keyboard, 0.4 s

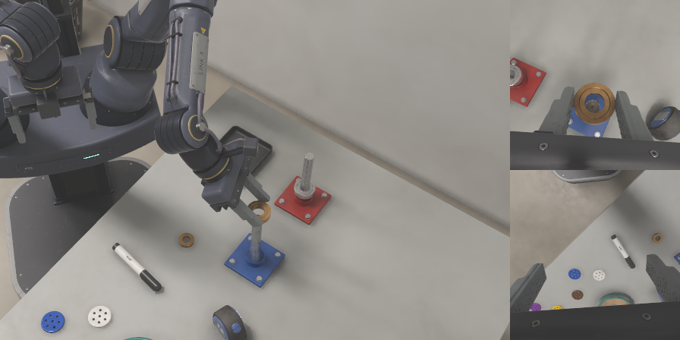R -310 1007 815, 0 100 0, 96 0 27, 110. L 40 1144 746, 60 79 -15, -25 0 -97, 44. Camera 2159, 2 81 59, 100 -3 0

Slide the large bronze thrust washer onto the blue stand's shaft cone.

L> a2 f20 w1 x11
